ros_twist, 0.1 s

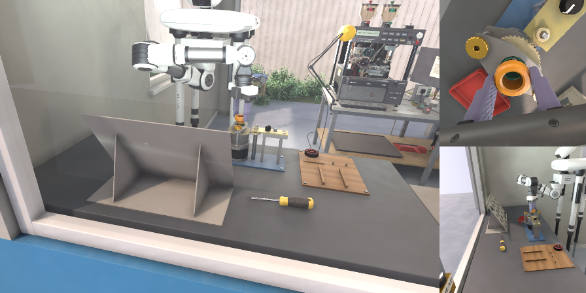R 519 242 184, 0 0 -100, 60 80 1, 44. Base. Camera 1499 366 517, -89 -18 -43, -22 97 4

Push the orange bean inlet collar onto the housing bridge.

twist: {linear: {x: 0.000, y: 0.000, z: -0.017}, angular: {x: 0.00, y: 0.00, z: 0.00}}
gripper: {position: 0.028}
cmd_vel: {linear: {x: 0.000, y: 0.000}, angular: {z: 0.00}}
